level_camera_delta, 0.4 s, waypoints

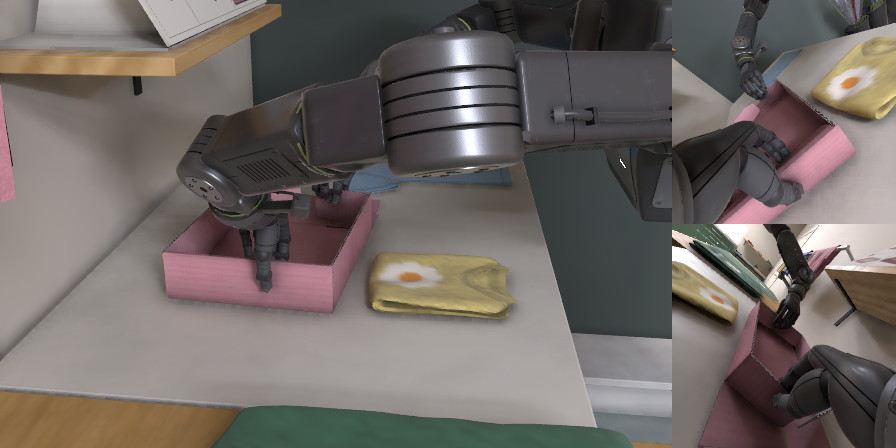R -3 386 1094, -16 95 -26, -52 -31 -80, 0, tips 12 32 105, 17 44 106, 4 43 105, -11 44 102, -23 40 92. L -78 389 835, 1 100 7, -21 7 -98, 35, tips 13 -17 105, 18 -64 105, 4 -65 105, -11 -63 102, -23 -64 92. Base. Camera 429, 0 37 93, 100 1 0

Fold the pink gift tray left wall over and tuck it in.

R500501500499500500501t501519492i499490497m500498499r501497499l500500500 L499506496497500500480t500491498i500506499m500503499r500503500l500504500 B500500500
